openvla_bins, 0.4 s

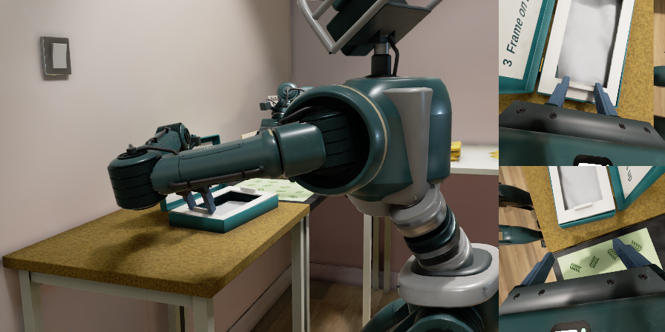R 68 -19 1554, -22 93 -28, -87 -6 49, 110. L -114 96 1287, 24 74 62, 86 12 -49, 46. Base. Camera 363, -3 -99 -17

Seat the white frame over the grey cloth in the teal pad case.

128 128 128 128 128 128 255 127 134 129 122 129 125 82 128 128 128
